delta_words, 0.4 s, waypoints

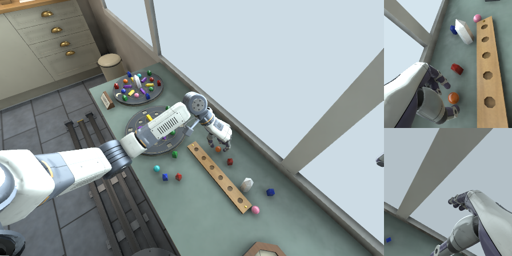R 338 237 155, 0 100 0, 81 0 59, 96, tips 15 -12 123, 21 106 124, 4 106 125, -13 107 122, -28 104 102. L 105 601 363, 5 100 -2, -91 5 40, 22, tips 15 -21 124, 15 -73 126, 6 -43 74, -10 -40 66, -21 -40 59. Camera 632, 0 79 61, 100 1 0

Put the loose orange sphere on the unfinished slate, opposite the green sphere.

R right 0 L down 11 tipaway 0 close 9t500494500i500509500m501500500r500501500l500500500
